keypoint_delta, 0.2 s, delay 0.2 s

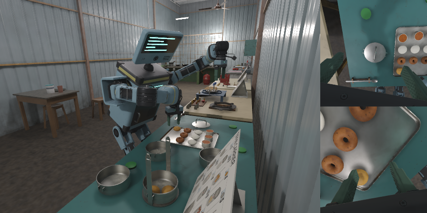R 79 445 1111, -4 100 8, -93 -1 -36, 59. L 412 162 1232, 0 100 0, -65 0 -76, 110. Base. Camera 534, -1 28 96, 100 3 0

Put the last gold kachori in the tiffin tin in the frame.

R529522560503499503498500518 L500500500 B500500500
